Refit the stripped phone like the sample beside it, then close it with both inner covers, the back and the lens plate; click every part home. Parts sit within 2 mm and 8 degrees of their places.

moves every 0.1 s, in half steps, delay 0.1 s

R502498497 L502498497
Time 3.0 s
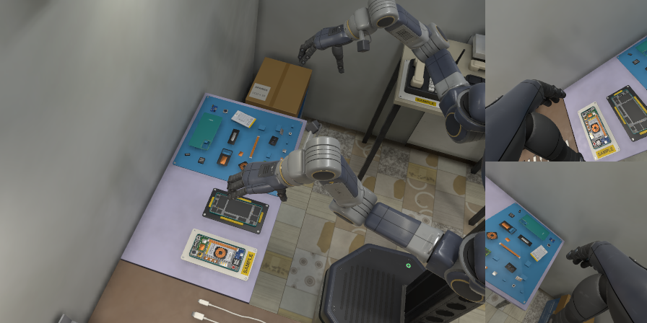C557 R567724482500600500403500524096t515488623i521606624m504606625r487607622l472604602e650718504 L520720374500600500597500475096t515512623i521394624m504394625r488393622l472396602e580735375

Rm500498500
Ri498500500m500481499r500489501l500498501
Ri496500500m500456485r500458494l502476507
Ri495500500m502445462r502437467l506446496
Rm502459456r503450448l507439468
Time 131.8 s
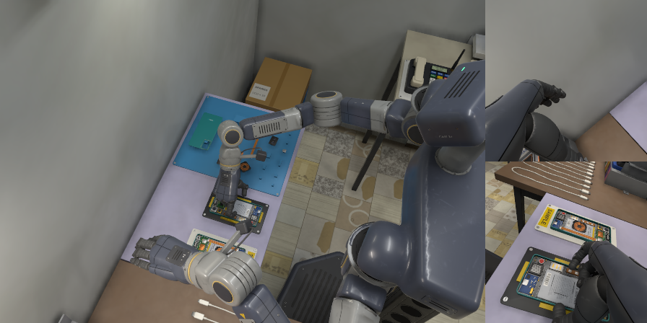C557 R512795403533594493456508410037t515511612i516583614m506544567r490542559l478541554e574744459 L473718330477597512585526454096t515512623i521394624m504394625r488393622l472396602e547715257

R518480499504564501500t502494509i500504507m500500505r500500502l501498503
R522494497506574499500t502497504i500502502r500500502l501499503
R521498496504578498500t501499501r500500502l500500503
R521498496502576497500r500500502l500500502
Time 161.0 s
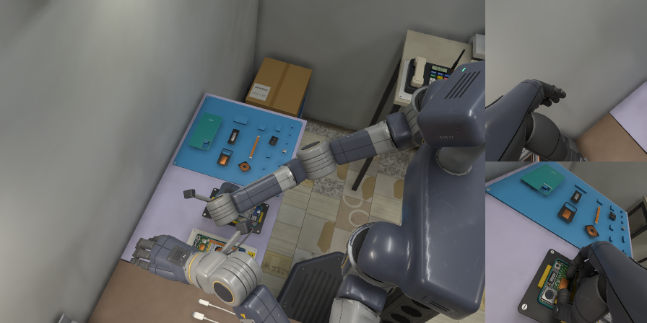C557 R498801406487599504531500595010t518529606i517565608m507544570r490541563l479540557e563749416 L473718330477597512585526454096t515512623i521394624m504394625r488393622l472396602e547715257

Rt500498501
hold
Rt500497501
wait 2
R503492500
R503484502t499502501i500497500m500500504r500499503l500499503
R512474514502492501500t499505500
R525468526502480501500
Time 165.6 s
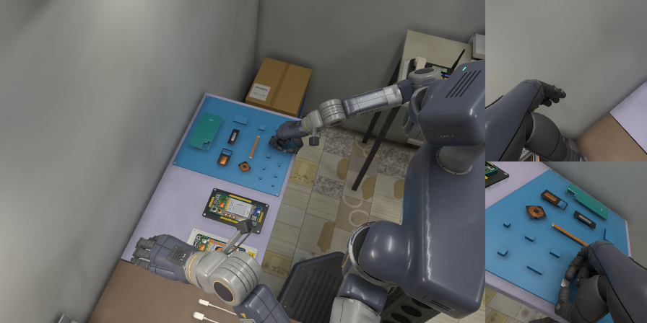C557 R548801458496599487405500531002t517534606i518560608m506543574r490540566l478539559e650740481 L473718330477597512585526454096t515512623i521394624m504394625r488393622l472396602e547715257

Ri501495500
Rt500498499i500498499
Rm500500498r500501498l501500499
Rt501499499m500500497l501500498
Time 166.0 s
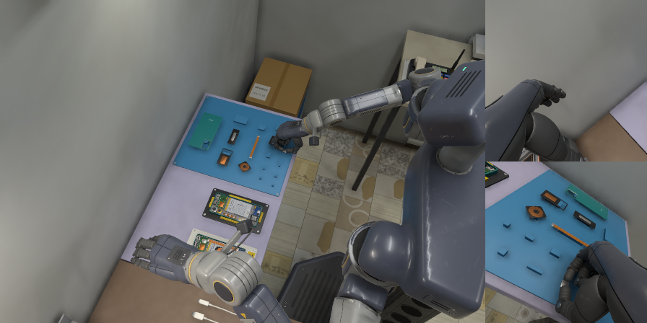C557 R548801458496599487405500531001t517535607i518557608m506543574r490540566l478539559e650740481 L473718330477597512585526454096t515512623i521394624m504394625r488393622l472396602e547715257

R502492501t501502499i500499499r500500498
R500486500i500498500m500500498r500500498l500501498
R501480498
R503476500t500501500
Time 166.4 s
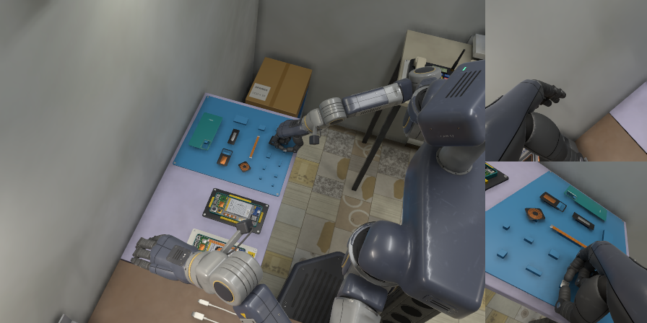C557 R548799458496599487405500531001t518534606i518557608m506544571r490540563l479540557e650739482 L473718330477597512585526454096t515512623i521394624m504394625r488393622l472396602e547715257

R503480500
R501488498
hold
R502498501
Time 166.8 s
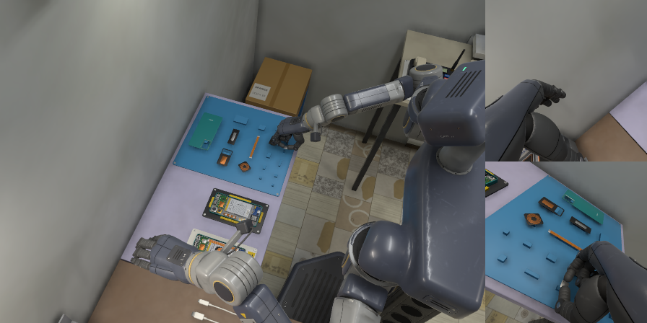C557 R548795458495599487405500531001t518534606i518556608m506544571r490541563l479540557e650737483 L473718330477597512585526454096t515512623i521394624m504394625r488393622l472396602e547715257

hold
hold
R488494486e477500508
R468490469500498500500e453512510
R450492450e428528506
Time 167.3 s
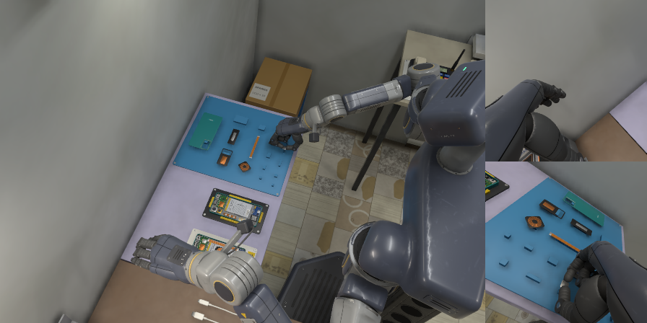C557 R547795457496599487405500531001t518534606i518556608m506544571r490541563l479540557e648737483 L473718330477597512585526454096t515512623i521394624m504394625r488393622l472396602e547715257

R435498437
R423498426
R418498419e378534484
R416500418500498500500e375522477
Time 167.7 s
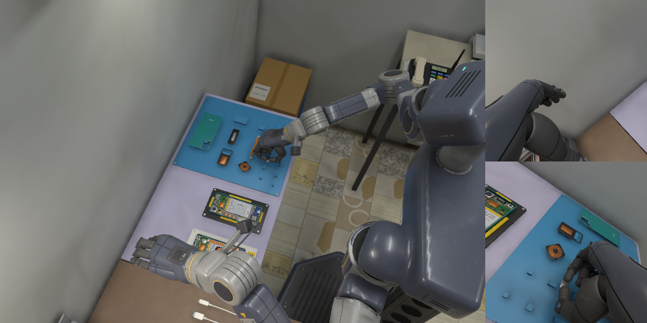C557 R530794442496599486405500530001t518534606i518556608m506544571r490541563l479540557e629745483 L473718330477597512585526454096t515512623i521394624m504394625r488393622l472396602e547715257

R416500418e379516468
R416498418e384508459
R419498418e392500454
R429502428500498503500e409496452
